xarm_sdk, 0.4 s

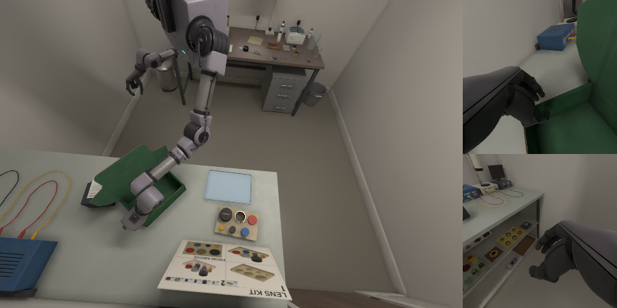R 305 -268 158, 19 50 -85, 89 -45 -7, 36, tips 15 21 124, 23 72 125, 5 73 125, -11 40 66, -27 38 59. L 622 428 92, 7 -31 -95, -97 -23 0, 28, tips 15 -25 124, 22 -68 125, 5 -68 125, -11 -40 66, -27 -37 59. Base. Camera 408 782 938, -36 -37 -86, -79 60 7
right.set_servo_cartesian([304.9, -268.0, 157.8, -175.3, -32.0, 60.5])
right.set_gripper_position(318)
right.move_thumb(15.3, 21.4, 124.3)
right.move_index(22.7, 71.9, 125.1)
right.move_middle(5.0, 72.8, 124.9)
right.move_ring(-11.3, 40.4, 65.6)
right.move_little(-27.1, 37.7, 59.5)
left.set_servo_cartesian([621.7, 428.0, 92.1, 180.0, -18.3, -76.5])
left.set_gripper_position(251)
left.move_thumb(15.4, -25.0, 124.5)
left.move_index(22.4, -68.3, 125.3)
left.move_middle(5.0, -68.2, 124.9)
left.move_ring(-11.3, -39.8, 66.1)
left.move_little(-27.0, -37.5, 59.1)
base.move(0.0, 0.0, 0.0)

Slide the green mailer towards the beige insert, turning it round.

right.set_servo_cartesian([305.1, -268.1, 157.9, -175.3, -32.0, 60.5])
right.move_thumb(15.4, 21.5, 124.3)
right.move_index(23.0, 71.9, 125.1)
right.move_ring(-11.5, 39.9, 65.0)
right.move_little(-27.4, 37.7, 59.1)
left.set_servo_cartesian([622.1, 428.0, 74.2, 180.1, -18.3, -76.5])
left.set_gripper_position(250)
left.move_thumb(15.3, -26.1, 124.5)
left.move_index(22.4, -68.2, 125.5)
left.move_middle(5.0, -68.1, 125.4)
left.move_ring(-11.2, -39.8, 66.0)
left.move_little(-27.0, -37.5, 59.0)
base.move(-0.2, 0.2, 0.0)
